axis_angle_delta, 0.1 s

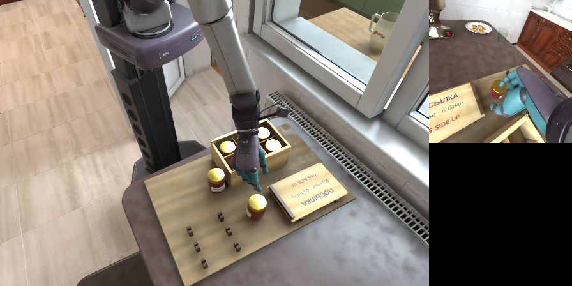R 571 -80 130, 36 14 -92, 37 -93 0, 31, tips 15 15 124, 15 78 126, 6 43 74, -10 41 66, -22 39 59. Base. Camera 792 -482 817, -46 46 -76, 74 68 -4

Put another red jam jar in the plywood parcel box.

position: 1.8 -3.8 -0.3; rotation: -0.68 -0.57 -0.47 0.2; gripper: 3.1; thumb: 0.0 0.0 0.0; index: 0.0 0.0 0.0; middle: 0.0 0.0 0.0; ring: 0.0 0.0 0.0; little: 0.0 0.0 0.0
